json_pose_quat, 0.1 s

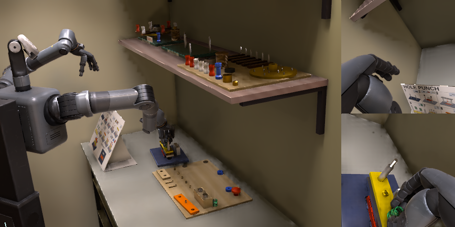R 657 -296 917, 1 2 -100, 100 -3 1, 16, tips 16 28 124, 25 60 125, 6 62 125, -13 41 57. L 556 87 1315, 0 0 -100, -100 0 0, 96, tips 17 13 122, 29 -106 123, 6 -107 125, -18 -107 121. Base. Camera -1045 -1360 1779, 81 49 -33, 49 -87 -7
{"right": {"position": [0.657, -0.296, 0.917], "rotation": [0.006, -0.716, -0.698, -0.010], "gripper": 0.016, "thumb": [0.016, 0.028, 0.124], "index": [0.025, 0.060, 0.125], "middle": [0.006, 0.062, 0.125], "ring": [-0.013, 0.041, 0.057]}, "left": {"position": [0.556, 0.087, 1.315], "rotation": [0.001, 0.707, -0.707, 0.000], "gripper": 0.096, "thumb": [0.017, 0.013, 0.122], "index": [0.029, -0.106, 0.123], "middle": [0.006, -0.107, 0.125], "ring": [-0.018, -0.107, 0.121]}, "base": [0.000, 0.000, 0.000]}

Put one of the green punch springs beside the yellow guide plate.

{"right": {"position": [0.657, -0.296, 0.932], "gripper": 0.024, "thumb": [0.016, 0.023, 0.124], "index": [0.026, 0.067, 0.125], "middle": [0.006, 0.068, 0.125], "ring": [-0.013, 0.041, 0.059]}}
